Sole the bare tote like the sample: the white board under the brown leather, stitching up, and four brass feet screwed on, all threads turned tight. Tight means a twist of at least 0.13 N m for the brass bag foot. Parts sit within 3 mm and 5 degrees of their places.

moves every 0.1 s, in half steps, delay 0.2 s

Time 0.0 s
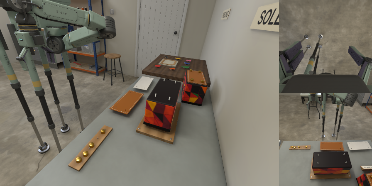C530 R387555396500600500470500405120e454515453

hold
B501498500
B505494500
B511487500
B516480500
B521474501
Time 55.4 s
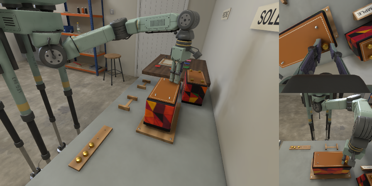C530 R547561396500600500563500578024e473514446

R498500501500380500500
R497500499499382498500
R500500500500378500500e498500501
R500498500500376500500
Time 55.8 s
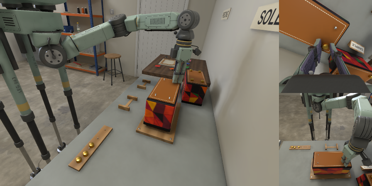C530 R547561396500600500478500598024e472510445

R500502500500380500500e499498498
R499498498500380500500e501506502
R500500500500380500500
R500500500500386500500
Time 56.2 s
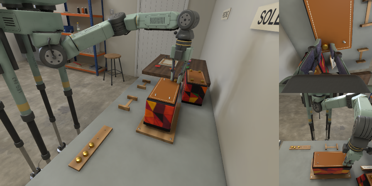C530 R547561396500600500406500533024e472510445

R499500498500396500500
R499500498500432500500
hold
hold
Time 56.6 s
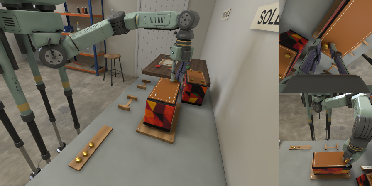C530 R547561396500600500408500462024e471507445

hold
R500500500500528500488
R501500502500562500500
R501500502500592500500
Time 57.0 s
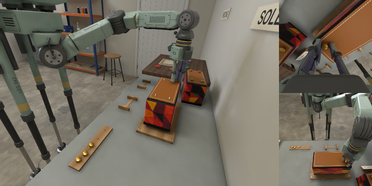C530 R547561396500600500412500452024e471507444

R500500500500610500500
R500500500500620500500
R500500500500620500500
R500500500500620500495
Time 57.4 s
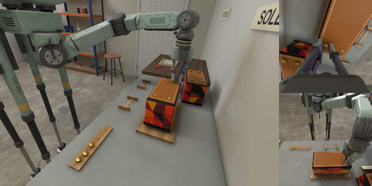C530 R547561396500600500401500512016e472510445

R500500500498622501500
R500500500500622500500
R500500500500620500500
R500500500500622500500
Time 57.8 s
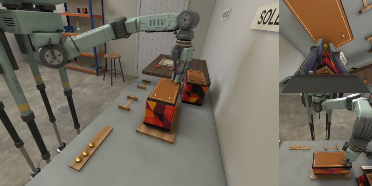C530 R547561396500600500448500585016e473513446

R500500500500618500500
R499500498500620500500
R499500498500620500500
R500500500500622500500
